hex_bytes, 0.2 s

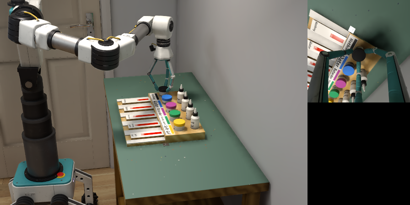R 38 769 1771, 0 100 0, 99 0 17, 40, tips 0 -27 199, 23 13 199, -23 13 199. Base. Camera 842, 0 43 90, 100 1 0

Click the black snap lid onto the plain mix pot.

7FF80283C800800800DB68008008008008008008057FA7F4800800800
